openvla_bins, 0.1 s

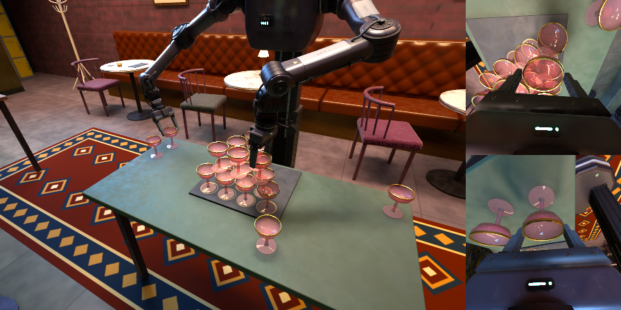R -332 -128 1278, 41 90 14, 68 -40 61, 78. L 94 10 829, -7 81 58, -58 44 -69, 87. Base. Camera 1399, -2 -85 -53

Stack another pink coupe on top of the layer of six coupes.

128 126 127 128 128 128 162 128 126 127 128 128 128 219 128 128 128
